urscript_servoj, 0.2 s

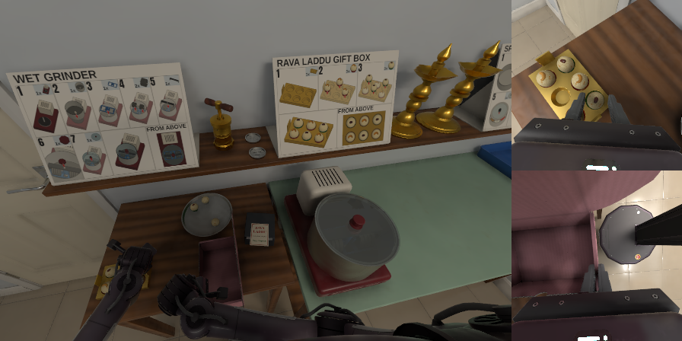R joints 11 -5 -74 81 26 -101 134, 273 108 873, 1 -21 -98, -100 -4 0, 5. L joints -9 29 -17 94 15 -66 61, 454 370 850, 33 39 -86, 76 -64 0, 42. Torso joints 890. Base. Head -9 46. Camera 134 -9 1602, 69 -11 -72, -15 -99 0
servoj([0.1925, -0.0943, -1.2829, 1.4058, 0.4539, -1.7658, 2.3442]) # right
rq_move(242) # right
servoj([-0.1645, 0.5005, -0.2957, 1.6392, 0.2608, -1.1470, 1.0635]) # left
rq_move(157) # left
set_torso([0.890])
set_base([0.000, 0.000, 0.0000])
set_head([-0.1512, 0.8007])

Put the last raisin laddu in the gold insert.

servoj([0.1925, -0.0945, -1.2817, 1.4054, 0.4534, -1.7659, 2.3433]) # right
rq_move(255) # right
servoj([-0.1372, 0.5093, -0.3050, 1.6826, 0.2395, -1.1785, 1.0294]) # left
set_base([0.000, 0.000, -0.0001])
